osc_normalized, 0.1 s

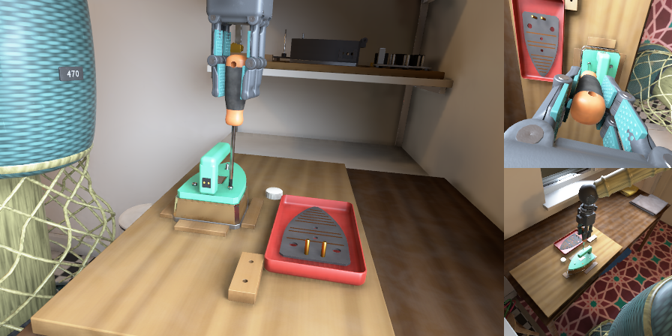R 607 -99 236, -1 1 -100, -100 1 1, 31. Camera 798 -593 280, -29 90 -31, 94 32 5

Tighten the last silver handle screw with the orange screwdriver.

[0.000, -0.003, 0.006, 0.001, 0.001, -0.009, 0.63]
